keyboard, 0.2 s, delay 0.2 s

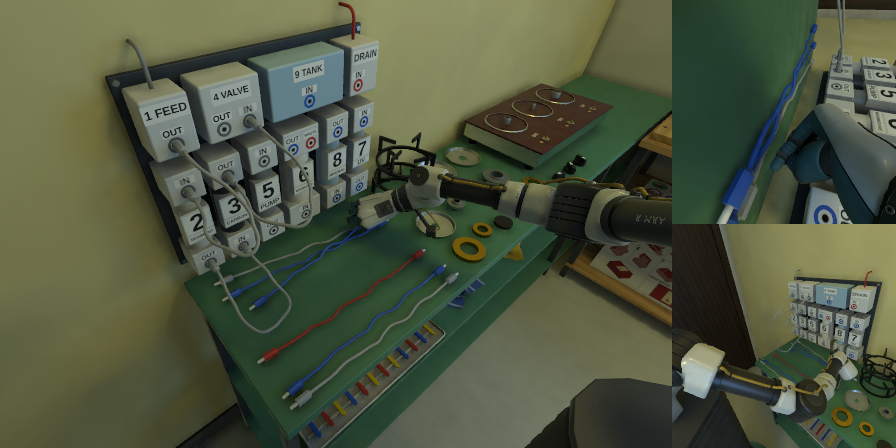R 57 656 747, -51 62 60, -76 0 -65, 0, tips 11 57 114, 21 28 114, 6 45 70, -10 41 59, -21 40 54. Base. Camera 1481, 1 67 74, 100 -1 0

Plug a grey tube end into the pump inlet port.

> thumb -3 -8 4 index -1 6 5 middle 0 1 -1 ring 0 0 -1 little 0 0 -1
